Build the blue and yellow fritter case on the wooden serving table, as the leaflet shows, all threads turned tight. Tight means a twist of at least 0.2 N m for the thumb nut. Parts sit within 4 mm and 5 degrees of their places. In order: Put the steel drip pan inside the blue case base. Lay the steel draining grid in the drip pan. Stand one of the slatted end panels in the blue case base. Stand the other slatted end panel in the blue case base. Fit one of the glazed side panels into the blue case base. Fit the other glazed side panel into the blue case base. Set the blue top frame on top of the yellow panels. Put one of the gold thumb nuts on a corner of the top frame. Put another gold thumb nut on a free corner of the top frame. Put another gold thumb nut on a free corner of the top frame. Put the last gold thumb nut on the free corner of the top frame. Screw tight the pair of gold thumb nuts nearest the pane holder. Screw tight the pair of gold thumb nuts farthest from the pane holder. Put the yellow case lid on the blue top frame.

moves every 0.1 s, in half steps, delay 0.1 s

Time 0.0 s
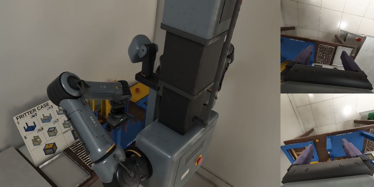C535 R547736564500600500435500424094e615641547 L489731487500600500435500424094e448629432

hold
R500498500 L500498500
R500492500e500492500 L500492500e500492500
R500484500e500484500 L500484500e500484500
R500476500e500476500 L500478500e500476500
R500470500e500468500 L500470500e499470502
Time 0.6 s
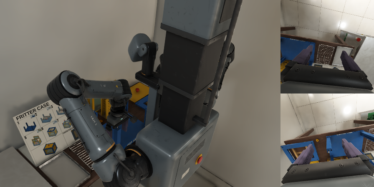C535 R547734564500600500435500424094e615639547 L489729487500600500435500424094e448627431

R500464500e499462502 L500462500e499462502
R499458502e500458500 L499458502e500458500
R500452500e502456497 L500452500e502456497
R500450500e502456497 L500450500e501456494
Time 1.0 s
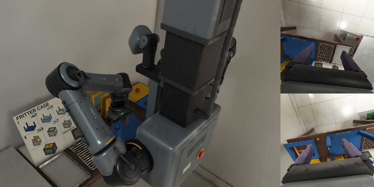C535 R547726564500600500435500424094e615631547 L489721487500600500435500424094e448619431

R500456500e501460498 L500456500e501458498
R500462500e500462500 L500462500e500462500
R500462500e500462500 L500462500e500462500
R500464500e500462500 L500464500e499462502
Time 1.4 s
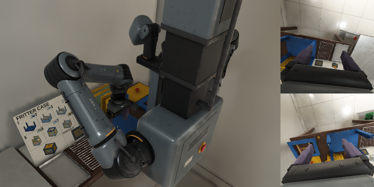C535 R547716564500600500435500424094e615621546 L489711487500600500435500424094e448609431

R500462500e500462500 L500462500e500460500
R500462500e500462500 L500462500e500462500
R500464500e500462500 L500464500e499464502
R500460500e500460500 L500460500e500462500
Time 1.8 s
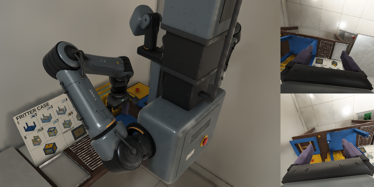C535 R547707564500600500435500424094e615613547 L489702487500600500435500424094e449601431

R500460500e500460500 L500460500e500460500
R500462500e500462500 L500462500e500460500
R500464500e500462500 L500464500e500462500
R500462500e500462500 L500462500e500462500
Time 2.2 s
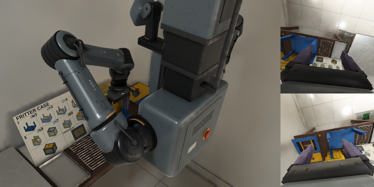C535 R547698564500600500435500424094e615604547 L489694487500600500435500424094e448592431

R500458500e500462500 L500460500e500460500
R500460500e500462500 L500460500e500460500
R500462500e500462500 L500462500e500462500
R500464500e500462500 L500464500e499464502
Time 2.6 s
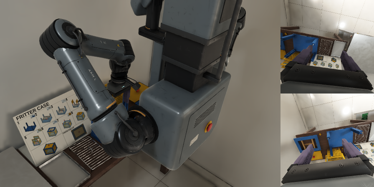C535 R547690564500600500435500424094e615595546 L489685487500600500435500424094e449583431

R500462500e500460500 L500460500e500462500
R500462500e500462500 L500462500e500460500
R500460500e500462500 L500462500e500460500
R500460500e500460500 L500460500e500460500
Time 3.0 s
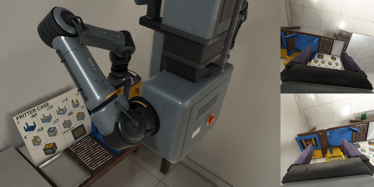C535 R547681564500600500435500424094e615587546 L489676487500600500435500424094e448575431

R500462500e500460500 L500460500e500460500
R500464500e500462500 L500462500e499462502
R500462500e500462500 L500462500e500462500
R500460500e500462500 L500462500e500462500
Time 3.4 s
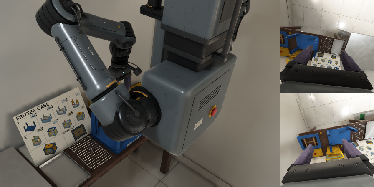C535 R547672564500600500435500424094e615578547 L489667487500600500435500424094e448566431

R500460500e500460500 L500462500e500460500
R500460500e500460500 L500460500e500460500
R500462500e500462500 L500462500e500462500
R500466500e499464502 L500466500e499464502
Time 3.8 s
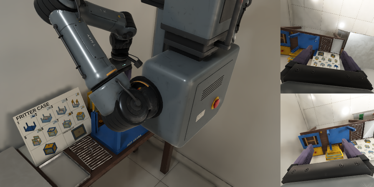C535 R547663564500600500435500424094e615569547 L489659487500600500435500424094e448557431

R500472500e498464503 L500470500e498466503
R500478500e498470503 L500478500e497472505
R500486500e499482502 L500486500e499482502
R500494500
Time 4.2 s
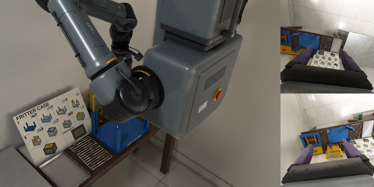C535 R547657564500600500435500424094e615561547 L489652487500600500435500424094e448550432

hold
hold
hold
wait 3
L504500500501498498500
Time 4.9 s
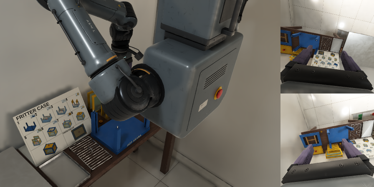C535 R547656564500600500435500424094e615561547 L489651487500600500435500424094e448549432

L509502500500496496500
L512504502500494496500e489514507
L516504504500492496500e488518509
L520506505501492494500e486520508
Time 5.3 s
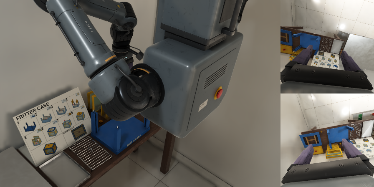C535 R547656564500600500435500424094e615560547 L491652487503600500438502422094e447550432

L523506504500490491500e483524509
L527506506501486489500e481528510
L530506508502484488500e479532509
L534506505501484487500e478538510
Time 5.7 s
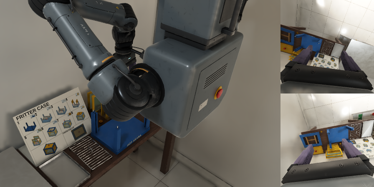C535 R547656564500600500435500424094e614560547 L497654488510600502445507417094e443556434

L535504506499482486500e477542512
L536504509500478484500e477548512
L538502510498476483500e475552511
L539500508499474481500e476556509
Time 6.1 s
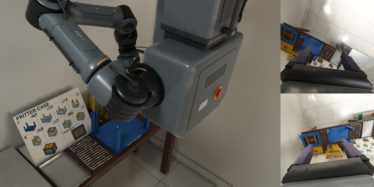C535 R547656564500600500435500424094e614560547 L505655490521598504460512409094e438565437

L539498508497472480500e475560507
L538498510497470477500e476564505
L538496515495468476500e478568506
L538492515493466475500e480578507
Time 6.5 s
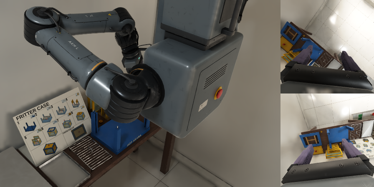C535 R547656564500600500435500424094e615561547 L513654492535593508484514402094e433578439

L537488516494466474500e480584503
L535484520495468472500e487580499
L535478524497468469500e490584494
L533472530500468468500e493588496
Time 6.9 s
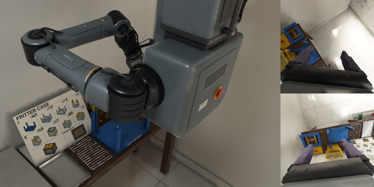C535 R547656564500600500435500424094e615560547 L522651497551585515512510401094e429596440

L530466536504468468500e498590492
L527458538508470465500e501594487
R500498500 L518448545514468464500e508592486
L505442551515466462500e513596482
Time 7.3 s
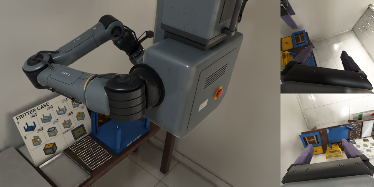C535 R547656564500600500435500424094e615560547 L528642505565568532538508408094e429616438

L489438551515464462500e519598479
L470438552515460462500e525594475
L452442551515458462500e529594468
L431452548510454462500e534594464
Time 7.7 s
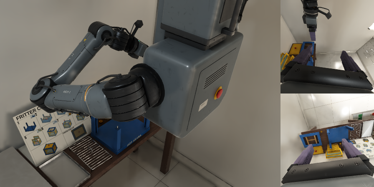C535 R547656564500600500435500424094e615560547 L524629516568544559564502424094e433637433

L412464542506450462500e539590460
L395478535503448463500e545586454
L379494526500444463500e549582450
L365512515496442463500e554578446
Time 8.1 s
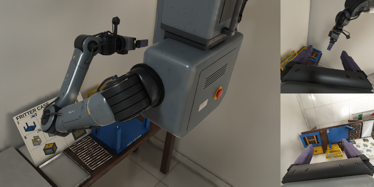C535 R547656564500600500435500424094e615560547 L503622525550524583587482453094e441657424

L355532500493442464500e558572443
L349550486489440466500e561566441
L350570468485440466500e565560438
L352586448482438467500e567552435
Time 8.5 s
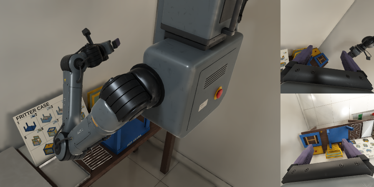C535 R547656564500600500435500424094e615561547 L470631524514521597589455497094e453673411

L357602428478438469500e569546431
L365614410475440472500e571538432
L378620391474440474500e572532430
L393624372471440474500e572524430
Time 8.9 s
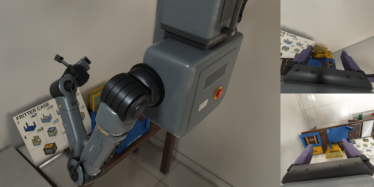C535 R547656564500600500435500424094e615560547 L438654506477539589567440544094e468683396

L410626355468442475500e572516430
L426622343467444477500e572510430
L442616331466444478500e571504432
L458606322465446480500e567498435
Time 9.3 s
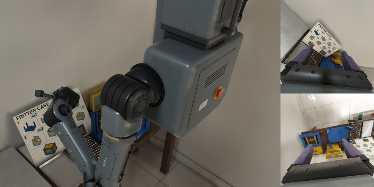C535 R547656564500600500435500424094e615560547 L419682473453564560528446579094e484687380

L473596312464448482500e565492438
L486586306462446483500e563488442
L497582298460438477500e562486452
L509572323466436474500e552488477
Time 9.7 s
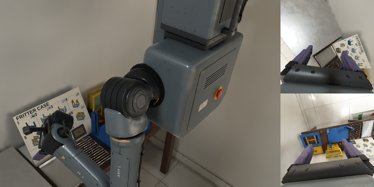C535 R547656564500600500435500424094e615561547 L414703430447583517484470594094e500685366

L517554390481444473500e530498503
L516542456493458475500e510506522
L516534500501468478500e497510533
L515528522505476480500e492512539
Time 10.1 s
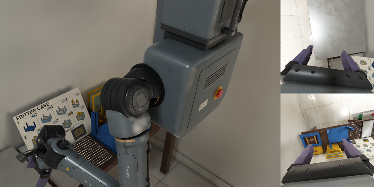C535 R547656564500600500435500424094e615560547 L418715408464593489445488583094e509685366

L515526534507480479500e492512542
L516522541509484480500e491510541
L516516544510486483500e492508539
L516514541509488484500e494506535
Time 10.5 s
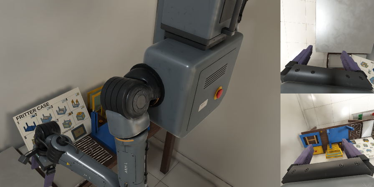C535 R547656564500600500435500424094e615560547 L421721416481598491432494573094e507687375

L516512541509492484500e493504533
L515508538508494486500e492504530
L514506536507494488500e494504527
L512504532506494490500e493502524
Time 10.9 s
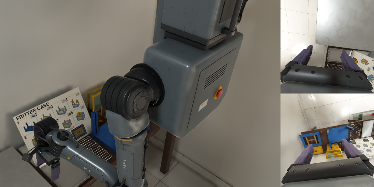C535 R547656564500600500435500424094e615560547 L425723425493600496427497568094e506688382

L511502525505496491500e496502519
L509502521504498493500e497502514
L505502515503498495500e499500511
L502500508e499500506
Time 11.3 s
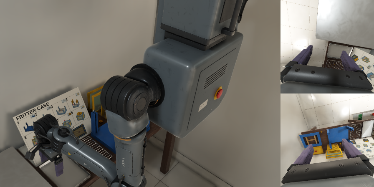C535 R547656564500600500435500424094e615561547 L427724430499600499425500566094e505689387

L502500504501500498500e501500503
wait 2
L498500499
hold
R497502501
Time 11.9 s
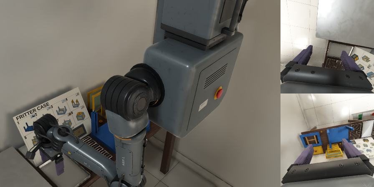C535 R547656564500600500435500424094e615560547 L427724431500600500424500565094e504689388

R495506502500498504500
R490510501501498507500
R487512499500496509500e514526508
R482516499500496512500e515534511
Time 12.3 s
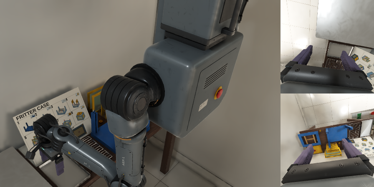C535 R545658564496600500436498424094e615562548 L427724431500600500424500565094e504689388

R477518501501496514500e519538511
R474520501500496516500e519542511
R470522499502494517500e521550512
R464524498503494520500e521556512
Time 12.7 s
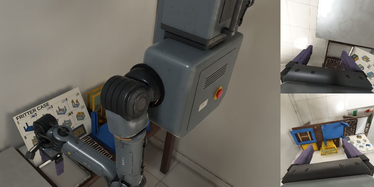C535 R540662564485599500439491421094e619570550 L427724431500600500424500565094e504689388

R460526498502496524500e520562509
R457524499502498524500e525570509
R454522497504498525500e521578507
R449522496505498528500e521584503
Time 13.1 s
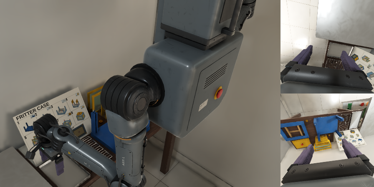C535 R531667564468595501444482419094e624584553 L427724431500600500424500565094e504689388

R446520497504500530500e519590499
R445516496504504530500e514596499
R443514495504506530500e509600492
R441512494506506531500e508600486
